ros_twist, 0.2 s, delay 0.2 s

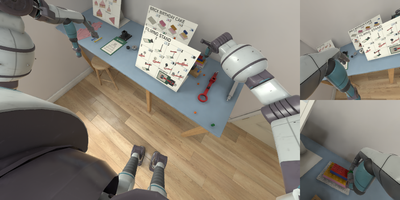R 923 -201 77, 7 7 -100, 96 -29 5, 2, tips 24 42 133, 27 73 135, 9 56 78. L 493 449 347, 0 0 -100, -100 0 0, 119, tips 21 14 152, 30 -130 154, 6 -130 154. Base. Camera 162 19 679, 39 13 -91, 31 -95 0

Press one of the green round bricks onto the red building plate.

right_twist: {linear: {x: 0.001, y: -0.001, z: -0.020}, angular: {x: 0.00, y: 0.00, z: 0.00}}
right_gripper: {position: 0.000}
right_thumb: {thumb_x: 0.000, thumb_y: 0.000, thumb_z: 0.000}
right_index: {index_x: 0.000, index_y: 0.000, index_z: 0.000}
right_middle: {middle_x: 0.000, middle_y: 0.000, middle_z: 0.000}
left_twist: {linear: {x: 0.000, y: 0.000, z: 0.000}, angular: {x: 0.00, y: 0.00, z: 0.00}}
left_gripper: {position: 0.119}
left_thumb: {thumb_x: 0.000, thumb_y: 0.000, thumb_z: 0.000}
left_index: {index_x: 0.000, index_y: 0.000, index_z: 0.000}
left_middle: {middle_x: 0.000, middle_y: 0.000, middle_z: 0.000}
cmd_vel: {linear: {x: 0.000, y: 0.000}, angular: {z: 0.00}}
